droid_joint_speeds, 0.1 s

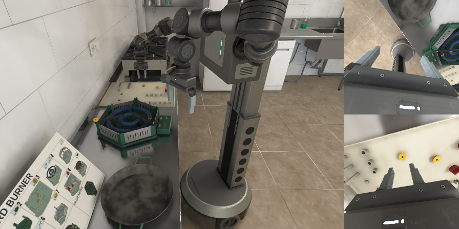R joints 72 71 -99 67 -64 4 14, 421 -659 98, 0 0 -100, -96 28 0, 42. L joints 132 48 -120 128 -75 22 -172, 418 323 384, 0 0 -100, 38 -93 0, 110. Torso joints 875. Base. Camera 643 986 790, -23 -81 -54, -96 28 -1

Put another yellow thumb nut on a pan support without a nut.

[-0.11, 0.03, -0.05, -0.02, 0.16, 0.04, -0.32, 0.62, 0.00, 0.00, 0.00, 0.00, 0.00, 0.00, 0.00, 0.00, 0.000, 0.000, 0.000, 0.00]
